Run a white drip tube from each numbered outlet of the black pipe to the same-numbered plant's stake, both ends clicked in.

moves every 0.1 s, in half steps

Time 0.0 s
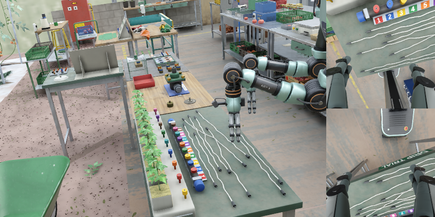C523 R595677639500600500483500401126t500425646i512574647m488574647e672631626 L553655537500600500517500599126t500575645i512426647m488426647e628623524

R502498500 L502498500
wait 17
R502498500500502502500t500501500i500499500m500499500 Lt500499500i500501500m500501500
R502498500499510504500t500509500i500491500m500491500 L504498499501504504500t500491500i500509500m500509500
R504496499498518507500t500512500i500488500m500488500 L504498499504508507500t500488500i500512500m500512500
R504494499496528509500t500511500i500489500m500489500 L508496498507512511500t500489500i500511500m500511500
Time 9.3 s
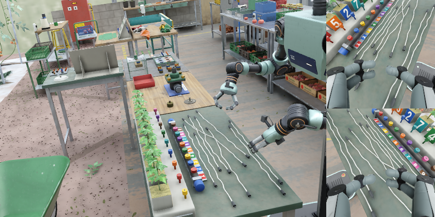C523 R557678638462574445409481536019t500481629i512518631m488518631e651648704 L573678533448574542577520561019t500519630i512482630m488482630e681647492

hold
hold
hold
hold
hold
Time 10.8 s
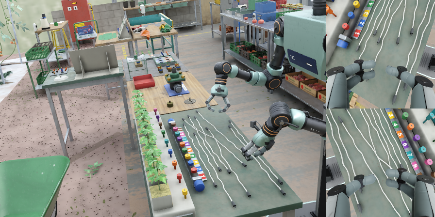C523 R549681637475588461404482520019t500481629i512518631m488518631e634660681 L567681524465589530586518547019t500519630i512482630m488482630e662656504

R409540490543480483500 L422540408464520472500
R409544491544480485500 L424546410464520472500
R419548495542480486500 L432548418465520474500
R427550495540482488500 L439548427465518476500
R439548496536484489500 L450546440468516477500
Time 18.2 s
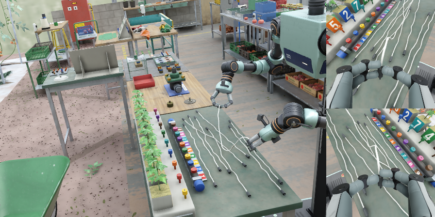C523 R553678645463574444408480534002t500489629i512506630m488510630e644649712 L569678541447574542576520562002t500511629i512493631m488489631e678648503

B514443500
B513442500
B512447500
B510456500
B507471500
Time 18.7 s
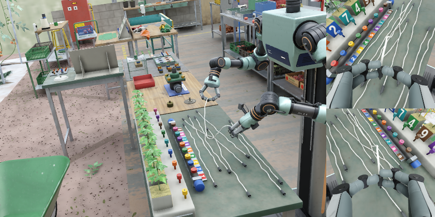C523 R541678674463574444408481535002t500489629i512506630m488510630e633649739 L558678570447574541576520561002t500511629i512493631m488489631e667648530

B503486500
hold
hold
hold
hold
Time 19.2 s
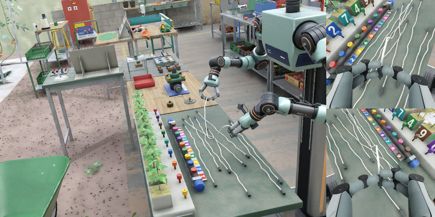C523 R541678673463574444408480534002t500489629i512506630m488510630e632649742 L558678569447574542576520562002t500511629i512493631m488489631e666648533

hold
hold
hold
hold
hold
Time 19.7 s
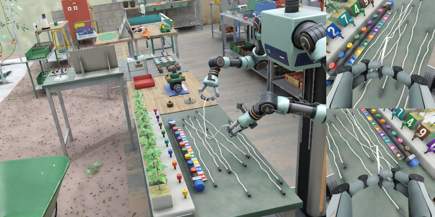C523 R541678675463574444408481535002t500489629i512506630m488510630e632649742 L557678570447574541576520562002t500511629i512493631m488489631e666648533

hold
R496498501493506504500 L495498505510500506500
R488498501483514508500 L482498513520498514500
R469494499474520511500 L454500530530496520500
R450488496468522514500 L424500550537494524500
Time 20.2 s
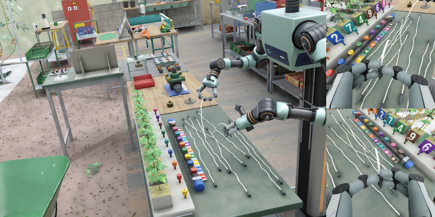C523 R537677674455566440413481544002t500489629i512506630m488510630e634648744 L553678573441564550574518565002t500511629i512493631m488489631e665650536

R435488495468522514500 L402500563537496524500
R429488497470522513500 L397502567532496521500t500483488i500515490m500516491
R429488495474520511500 L397504567530496520500t500481486i500517489m500517489
R433486494476518510500 L400506564529496518500t500479484i500519487m500519488
R434484492476518512500 L401510566529496518500t500478483m500520487
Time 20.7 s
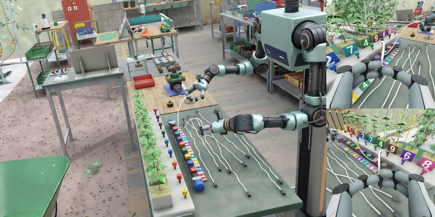C523 R516674673436542436426487566002t500489629i512506630m488510630e630654735 L522679593429531563568509572002t500510629i512493631m488489631e645663566

R436486493476518512500 L403514565527496518500
R443488494478518510500 L410520559527496518500
R449490494478518510500 L418524553525496517500
R462492495478516510500 L438528542517498512500
R472492497480516509500 L452528532510498508500
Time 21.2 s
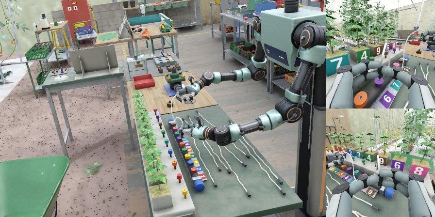C523 R502671672423522440438496578002t500489629i512506630m488510630e625659723 L500684608425507566566502575002t500510629i512493631m488489631e623660579

R485494498483514508500 L470528520
R495496497485512508500 L482524513500500500500t500481486i500517489m500518489
L493514506t500484489i500515491m500515491
L500504502
hold
hold
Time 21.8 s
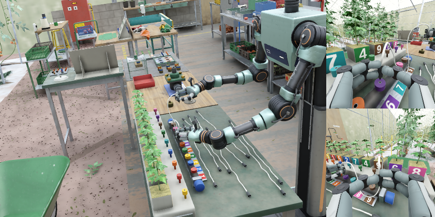C523 R500671672418514444444500583002t500489629i512506630m488510630e626661719 L497689611425506565566502575002t500510629i512493631m488489631e615658580

hold
hold
R501496498 L501498498
R503496497
L501496498
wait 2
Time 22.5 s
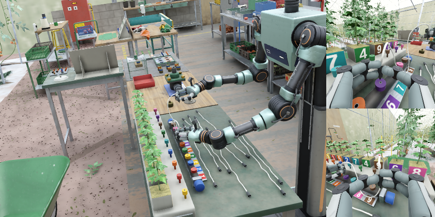C523 R500670671418514444444500583002t500489629i512506630m488510630e626661718 L497689610425506565566502575002t500510629i512493631m488489631e615657580

hold
L502502501502500500500
L502506501
L502508501
L502508500
L504510499
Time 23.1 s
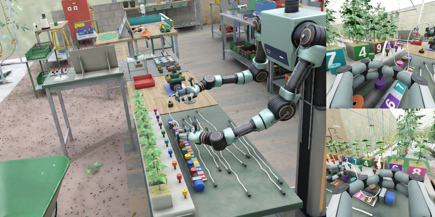C523 R500670671418514444444500583002t500489629i512506630m488509630e626661718 L497691611425506565566501575002t500510629i512493631m488489631e614657579

L504512499500500498500
L503516497
L505520497498498499500t500483487i500516490m500516490
L505518497t500481485i500517488m500518489
L505516497t500479483i500519486m500519487
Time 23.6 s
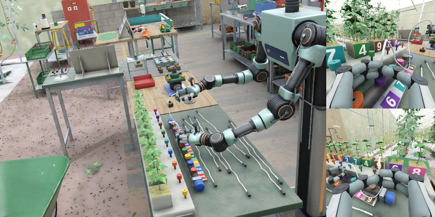C523 R501670671418514444444500583002t500489629i512506630m488510630e626661718 L497693611424506565565502576002t500511629i512493631m488489631e613656579

Lt500478482i500520486m500520487
hold
L505516497
L507522494497500497500
L507530494
